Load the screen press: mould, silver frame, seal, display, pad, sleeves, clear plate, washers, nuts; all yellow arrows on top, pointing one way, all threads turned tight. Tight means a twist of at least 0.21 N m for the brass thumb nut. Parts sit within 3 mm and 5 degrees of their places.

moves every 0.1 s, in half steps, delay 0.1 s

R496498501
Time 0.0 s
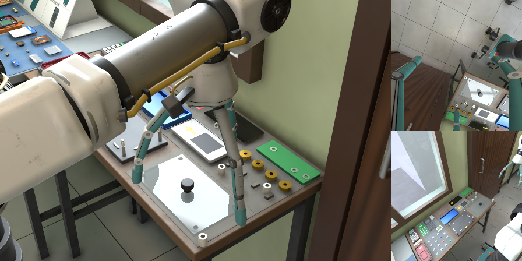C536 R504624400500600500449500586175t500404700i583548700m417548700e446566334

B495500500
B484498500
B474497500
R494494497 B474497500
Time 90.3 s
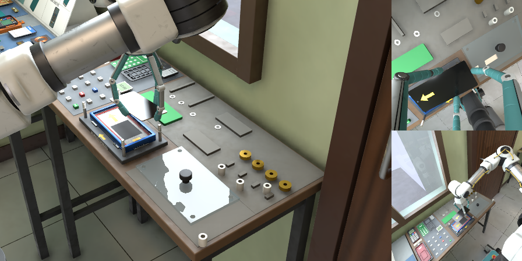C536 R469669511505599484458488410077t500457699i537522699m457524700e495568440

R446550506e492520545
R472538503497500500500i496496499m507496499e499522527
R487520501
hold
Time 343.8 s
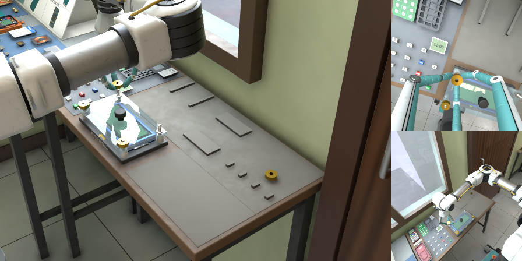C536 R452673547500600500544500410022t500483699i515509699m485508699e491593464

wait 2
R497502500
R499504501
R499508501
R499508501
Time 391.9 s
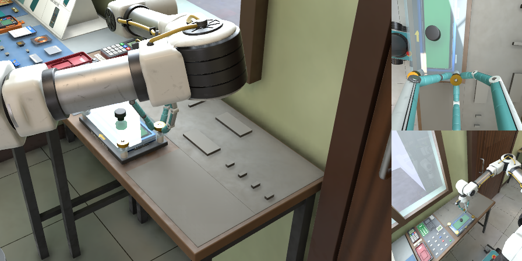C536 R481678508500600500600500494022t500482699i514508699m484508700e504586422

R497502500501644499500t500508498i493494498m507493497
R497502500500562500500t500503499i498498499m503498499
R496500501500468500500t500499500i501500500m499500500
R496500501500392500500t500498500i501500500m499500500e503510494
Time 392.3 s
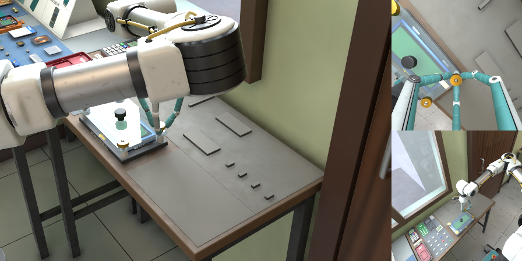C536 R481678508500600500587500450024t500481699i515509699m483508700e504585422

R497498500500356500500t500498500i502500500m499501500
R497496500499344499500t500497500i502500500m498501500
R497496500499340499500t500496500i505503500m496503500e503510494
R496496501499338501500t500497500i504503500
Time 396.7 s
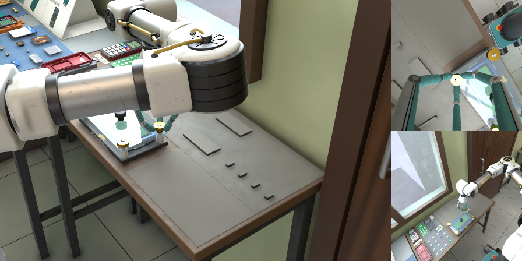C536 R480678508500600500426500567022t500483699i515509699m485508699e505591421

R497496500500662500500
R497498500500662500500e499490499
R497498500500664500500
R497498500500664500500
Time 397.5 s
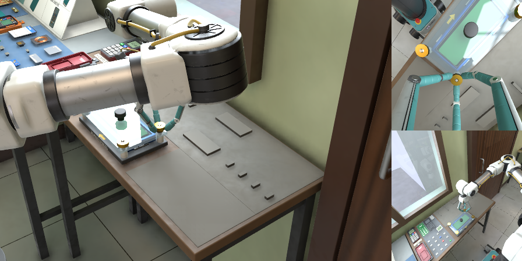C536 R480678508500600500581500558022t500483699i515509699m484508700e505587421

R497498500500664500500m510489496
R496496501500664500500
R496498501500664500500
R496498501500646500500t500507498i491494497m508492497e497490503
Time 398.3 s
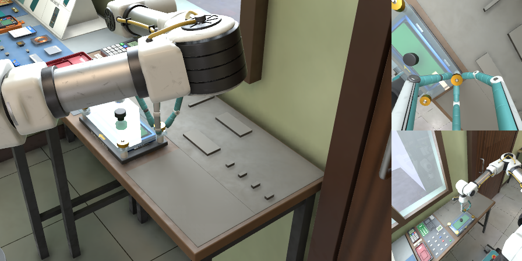C536 R480678508500600499594500465025t500482699i516511700m483509700e504585422

R499498499500344500500t500497500m498501500e503512494
R500498500500340500500t500496500i503502500m497502500
R499498501500338500500t500498500i503502500m497502500
R499498501500338500500t500498501e503514494
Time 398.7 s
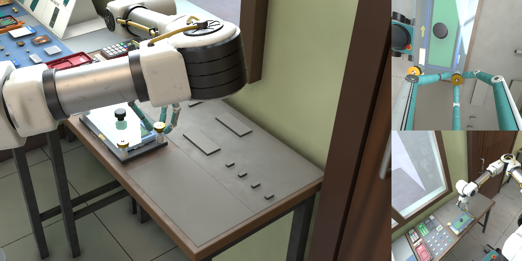C536 R480678508500600500587500549032t500478699i519512700m480511700e505587421

R497498500500338500500
R497498500500338500500i501500500
R497498500500338500500e503514494
R499498501500338500500m501500500
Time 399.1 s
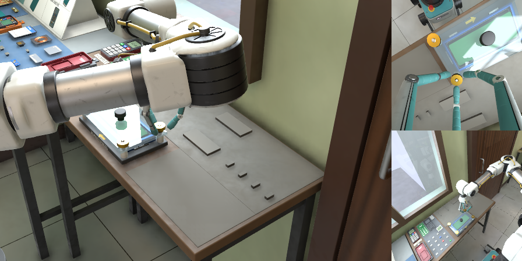C536 R480678508500600500516500599035t500477700i520512700m479511700e505589421

R499498501500338500500e501506496
R497498500499336499500
R497498500499336499500
R497498500499336499500e501510499
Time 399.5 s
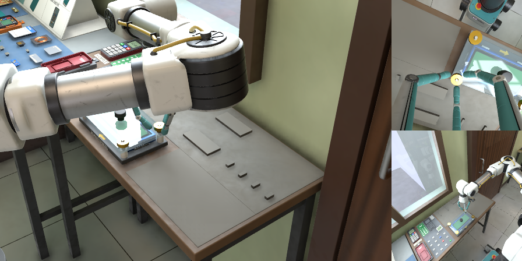C536 R481678508500600500433500574034t500477700i520512700m480511700e505591421

R497498500500338500500
R497498500500338500500
R497498500500338500500e501508496
R497498500500338500500
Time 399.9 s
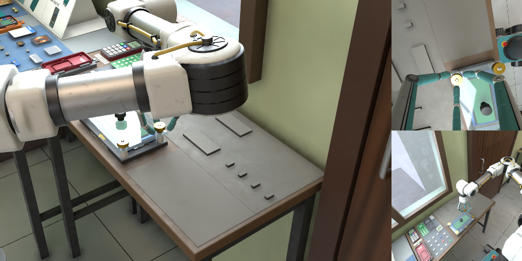C536 R480678508500600500400500494034t500477700i520512700m480511700e505592420

R497498503499338499500
R496498501500338500500e501510499
R497498500500336500500
R497498500500336500500t500503500i498498500m504498500e501508496
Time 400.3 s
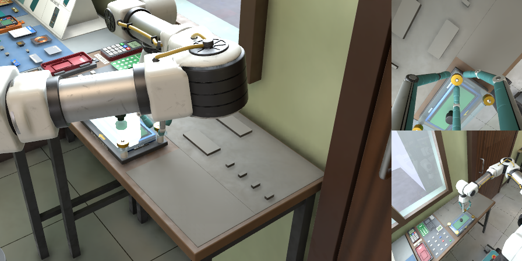C536 R480678508500600500442500418034t500477700i520512700m480511700e506593420

R497498500500336500500t500506500i496497500m505497500
R499498501500346500500i496497500m505497500
R499498501500388500500t500506500i495498500m505497500e500504497
R499498501500436500500t500506500i495498500m502500499
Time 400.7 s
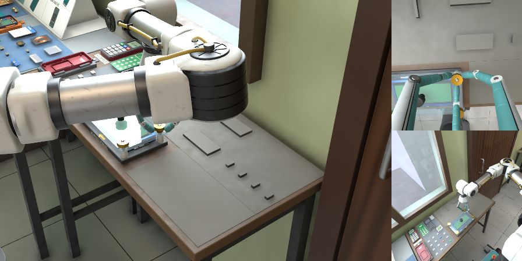C536 R480678508500600500522500402025t500482700i517510700m483509700e506595420

Rt500503499i496497499m506498498
Rt500507497i493493497m512494496
Ri493493496
Rm510494496
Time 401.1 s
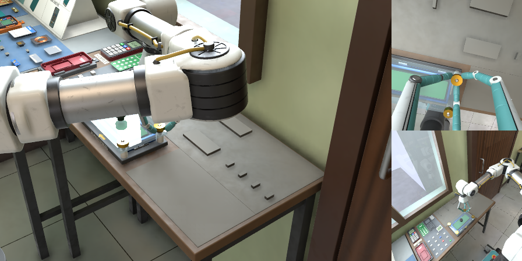C536 R481678508500600500533500406022t500483700i515509700m484509700e506594420

R497496500500508500500
R497496500500550500500
R497496500500598500500
R497496500500634497500e500494497
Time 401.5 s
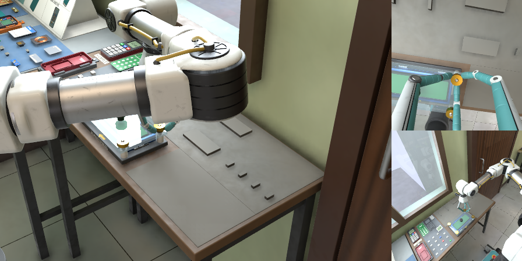C536 R480678508499600500512500401022t500483700i516508699m486510699e506594420

R499496501500652497500i492496497m507493497
R499496501499658499500e500490497
R499498501500662500500
R499498501500664500500t500508497i491496497m507491497e500494497
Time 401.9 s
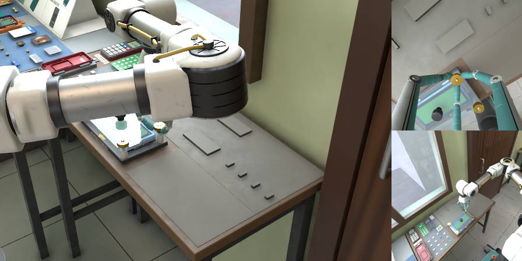C536 R480678508500600500433500425022t500483699i516509699m485510699e506593420

R497496500500664500500
R497496500500662500500i491495497e499490499
R497496500500662500500m508491497
R497496500499662499500t500508498i491494497
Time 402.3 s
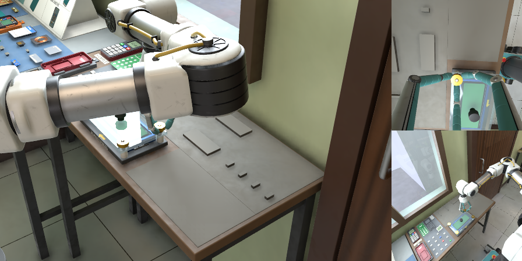C536 R480678508500600500400500506022t500483699i516509699m485509700e505592420

R497496500499664499500m509490496e499490501
R497496500500664500500t500509498
R497496500500664500500i490494497
R497498500500662500500t500509497e499492499
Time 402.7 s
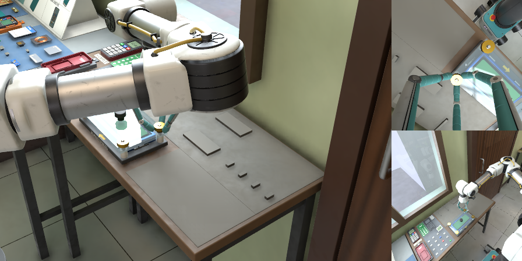C536 R480678508500600500442500582022t500483699i515509699m485509700e505591421

R497498500500662500500
R497498500499662499500
R497496500500662500500t500510497i490493496m510490496e499488496
R497496500500664500500m510489496
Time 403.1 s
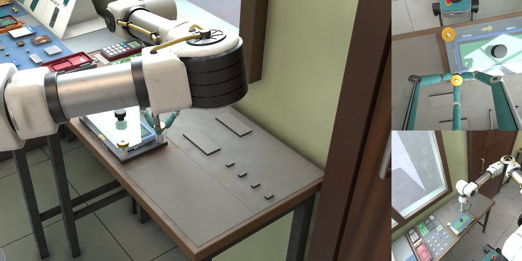C536 R480678508500600500527500596022t500483699i515509699m485509700e505589421

R497496500500664500500i489493496
R497498500500664500500e497490503
R497498500500662500500
R497496500499662499500
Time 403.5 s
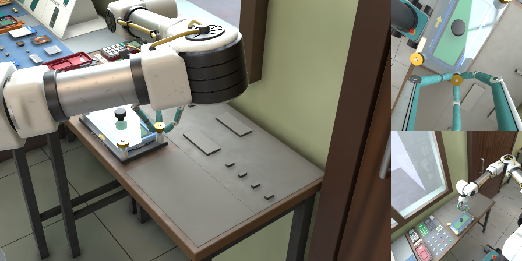C536 R481678508500600500592500538022t500483699i515509699m485508700e505587421

R497496500499662499500e499488499
R497496500500664500500
R496496501501646499500t500508498i492495497m508492497
R496498501501564499500t500503499i497498499m503497499e499494499
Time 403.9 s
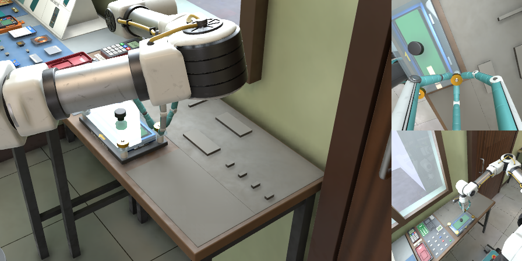C536 R481678508500600500588500453022t500483699i515509699m485508700e504586421

R496498501500468500500t500499500i501500500m499500500
R497496500500392500500t500499500i501501500m499500500
R497498500500356500500t500498500i502500500m498501500e503510494
R499498499500344500500t500497500i502501500
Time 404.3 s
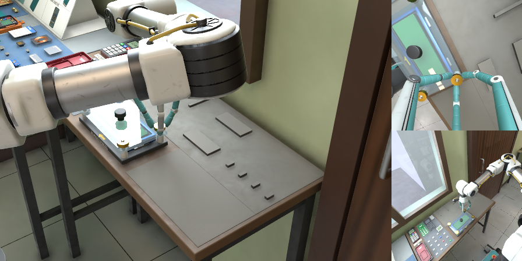C536 R480678508500600500599500485026t500481699i517510699m483509700e504586421

R499498501500340500500t500496500i503502500m496503500
R499498501500338500500i503502500
R497498500500338500500t500498500e501510499
R497498500499338499500m500501499
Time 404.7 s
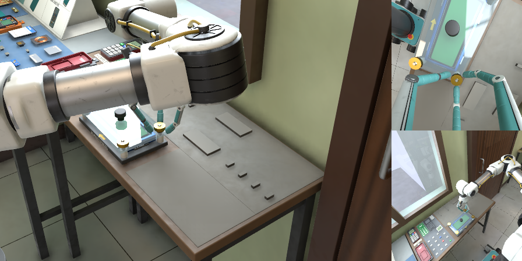C536 R480678508500600500574500567034t500477699i520512700m479512700e505588421

R497498500499338499500
R497498500500336500500
R499498501500336500500e503514494
R499498501500338500500
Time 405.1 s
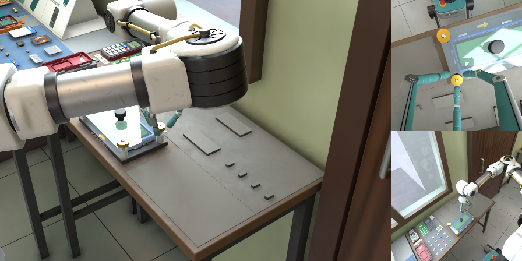C536 R480678508500600500494500600034t500477699i521512700m480512699e505590421

R497498500500338500500e500506500
R497498500500338500500
R497498500500338500500
R497498500500336500500e501510499
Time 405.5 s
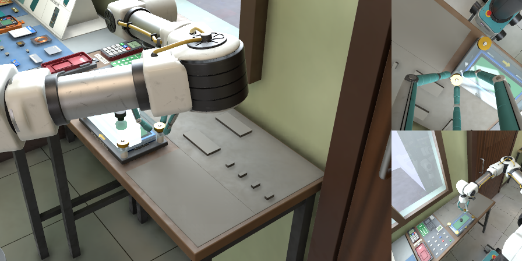C536 R480678508500600500418500558034t500477699i521512700m480512699e505591420

R497498500499336499500
R497498503500336500500
R496498501500338500500e501508496
R497498500500338500500
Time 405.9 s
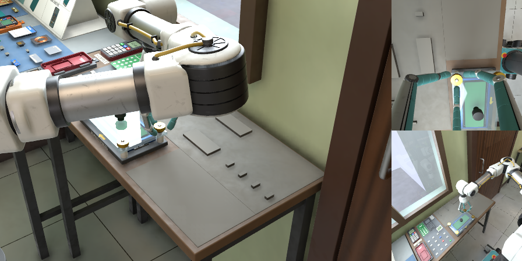C536 R480678508500600500404500472034t500477699i521512700m480512699e506593421

R497498500500338500500
R497498500500338500500e501506496
R499498501500338500500t500503500i497498500m502499500
R499498501500338500500t500505500i496497500m503498500
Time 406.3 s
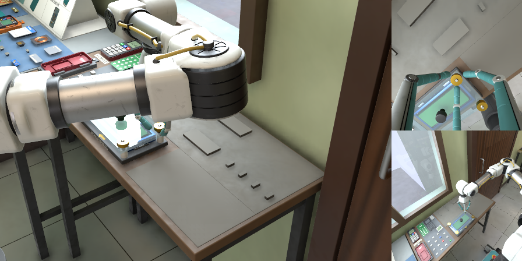C536 R481678508500600500462500407034t500477699i520512700m480512699e506594420

R497498500500346500500t500505500i496497500m503498500e501508496
R497498500500386500500t500505500i496498500m503498500
Rt500505500i495498500m503498500
R497498500500472500500t500500499i499500500m503498501
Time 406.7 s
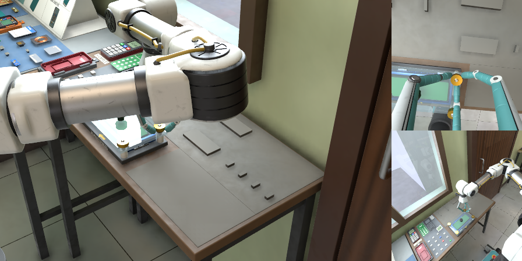C536 R481678508500600500529500404024t500482700i516510700m483510699e506594420

Rt500499499m499500500
Rt500506498i494495497m505498498
Rt500511498i489492496m509495496
R496498501500508500500t500512497i487491495m512493496
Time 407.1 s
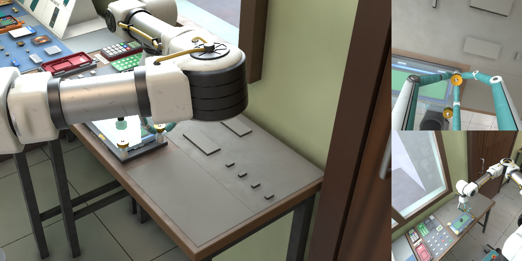C536 R481678508500600500533500406023t500482699i515510699m485509699e506595420

R496496501500550500500
R497496500500598500500e500496494
R497498500501636499500t500509497i489493496m508493497
R499498501500652497500t500508498i490495497m505494498e499492501
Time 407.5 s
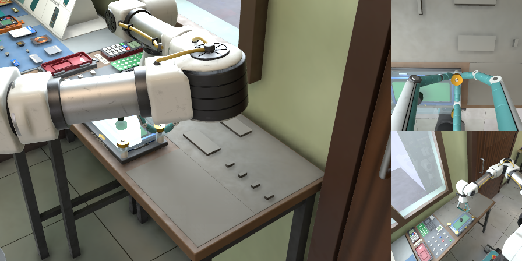C536 R480678508500600500493500400022t500483699i515509699m486510699e506594420

R499498501499660499500m505493498
R499498501500662500500e499492501
R499498501500662500500i491494497
R497498500500662500500
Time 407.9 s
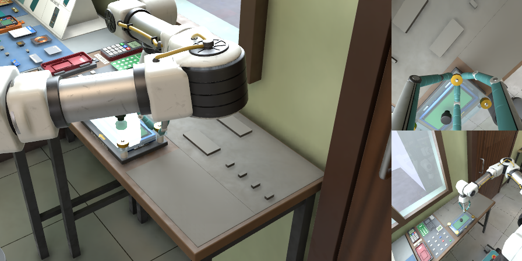C536 R481678508500600500418500442022t500483699i515510700m485510699e506593420

R497498500500662500500e499492499
R499498501500664500500
R499498501499664499500
R499498501499664499500e500492497
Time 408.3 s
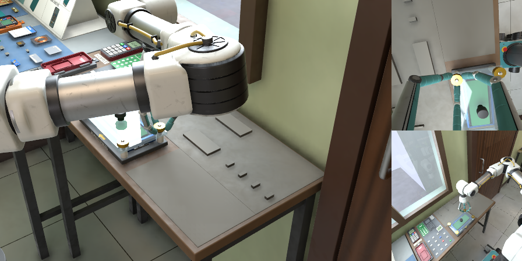C536 R480678508500600500404500528022t500483699i515510700m485510699e505592421

R499498501500662500500
R499498501501662499500
R497498500501662499500i489493496m506491497e499492499
R497498500500664500500i490494497m505492497
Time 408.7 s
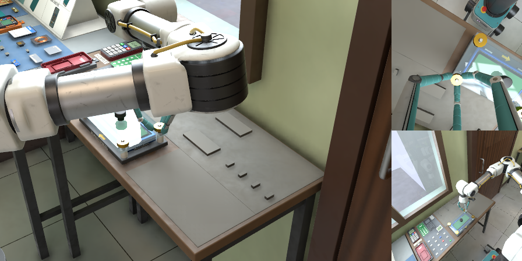C536 R480678508500600500462500592022t500483699i515510700m486509699e505591421

R497498500500664500500i489494496m506491497e499490499
R500498500500664500500i490494497m505492498
R500498500500662500500i491494497e499488496
R497498500500662500500i490493497m506492497
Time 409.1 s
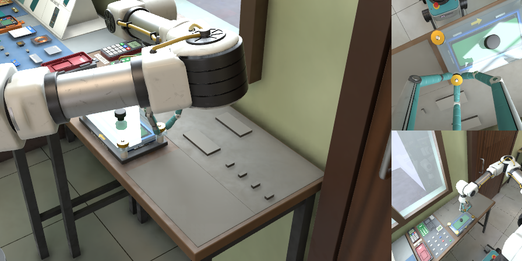C536 R481678508500600500548500587022t500483699i515510700m485509699e505589421

R497498500500662500500t500509498i489493496m507491497
R497498500500662500500t500508497i490494496m506492497e499492499
R497498500500664500500t500508498i491495497m505493498
R497498500500664500500m505493497e497486500
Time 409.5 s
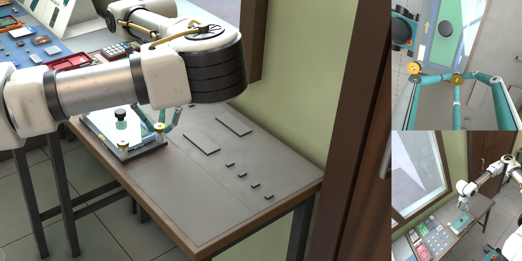C536 R481678508500600500599500517022t500482699i515509699m485509699e505587421

R497498500500664500500
R497498500500646500500t500506498i494496498m504495498
R497498500499562499500t500502499i498498499m502498499
R497498500499466499500t500499500i501500500m500500501e501504499
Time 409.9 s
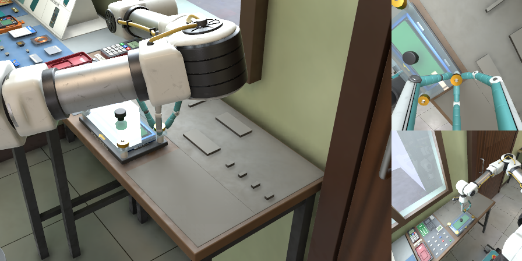C536 R481678508500600500583500444023t500482700i515510700m485509699e504586421

R497496500500392500500t500499500i501501500m499501500
R497494500500356500500t500498500i502501500m498501500e501506496
R497492500500344500500t500498500i502501500m498502500
R497490500500340500500t500496500i504502500m496502500
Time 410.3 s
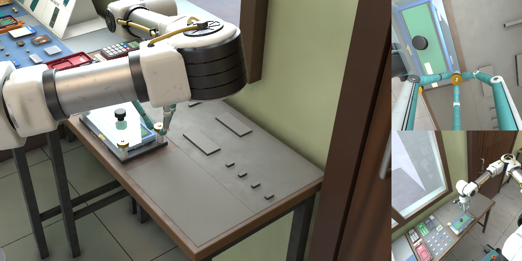C536 R481678507500600500600500507028t500479700i517511700m482510699e505587421

R496492501500338500500m497502500e501510499
R497492500500338500500e501508496
R499492501500338500500i501500500e501506496
R499492501500338500500e501510499
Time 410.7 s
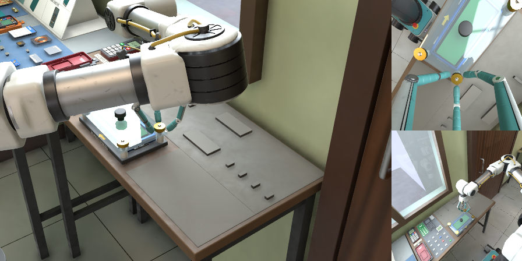C536 R481677508500600500557500582035t500476700i520513700m479512699e505588421

R499494501500338500500e501510499
R497494500500338500500
R497496500500338500500
R497498500500336500500
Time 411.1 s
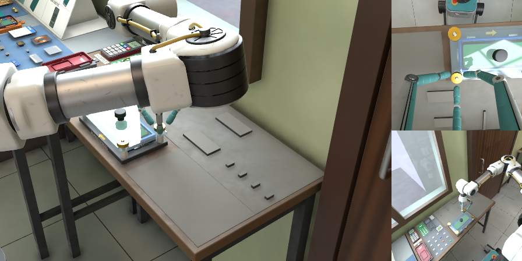C536 R481676508500600500472500596035t500476700i520512700m479512699e505589420

R496498501499336499500e503514497
R497498503499336499500
R496498501499338499500e501506499
R497498500500338500500
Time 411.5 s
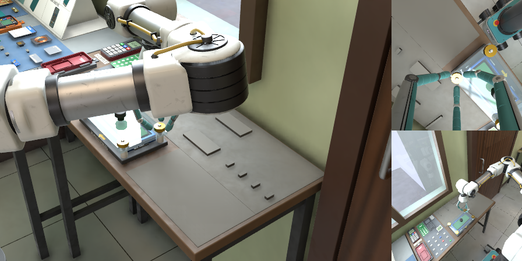C536 R480676508500600500407500537035t500476700i520512700m479512699e505592421

R497498500500338500500
R497498500500338500500e501508496
R499498501500338500500
R499498501500338500500
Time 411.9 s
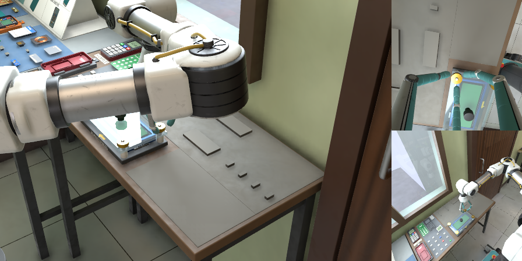C536 R481676508500600500413500451035t500476700i520512700m479512699e506593420

R497498500500336500500e500508500
R497498500500336500500t500503500i497498500m502499500
R497498500500336500500t500509500i493495500m507496500
R497498500500346500500t500502499i498498499m502499499e501510496
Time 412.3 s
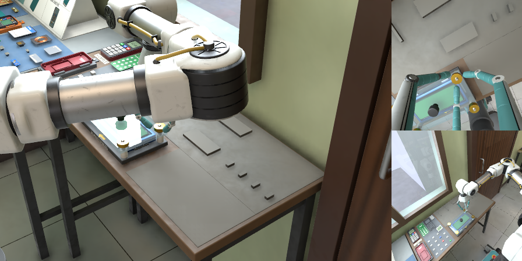C536 R480676508500600500484500401028t500480700i517510700m482510699e506594420

R497498500500388500500t500506498i492495497m508495498
R497498500500436500500t500501500i496498500m503498500
Rt500498501i498499501
Rt500499500i500500501
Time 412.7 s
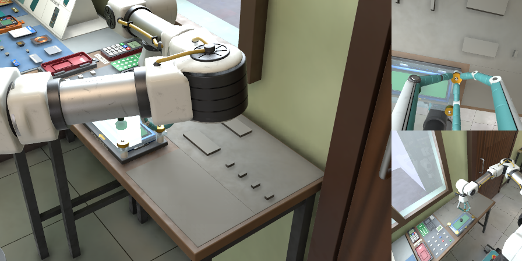C536 R481676507500600500532500405020t500482699i513508699m486507699e506595420

Rt500505498i495497497m506497497
Ri494496497
Rt500507498i493495497m508496497
Rt500505499i492495498m508496498
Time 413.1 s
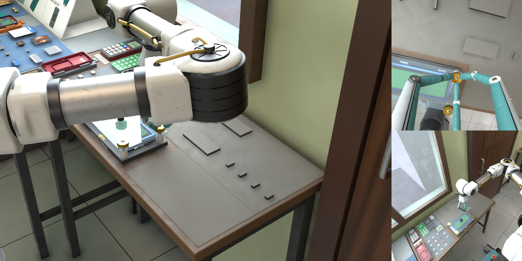C536 R481676507500600500533500406014t500486698i512507698m488506698e506595420

Rt500505499i491495497m509496497
R497504503t500507498i489494496m510495496
R497510503500506500500t500508498i488493496m512494496
R497514503500538500500t500509497i487492495m513493495
R497518500500576500500t500509497i485491495m515492495
R499520501500604500500t500510497i484490494m516491494e500504500
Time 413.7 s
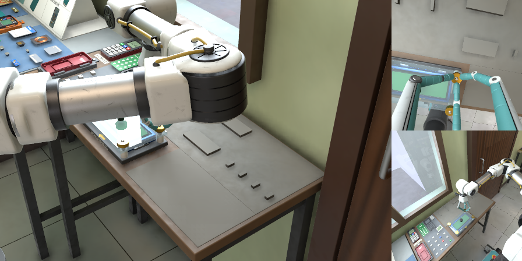C536 R481676508500600500518500402014t500487698i512508698m488507698e506595420

R499520501500618500500t500511496i483489493m517490493
R499520501500622500500t500513496i481488493m519489493
R499520501500624500500t500514495i480488492m520488492
R499520501499626501500i479487491m521488491e501508499
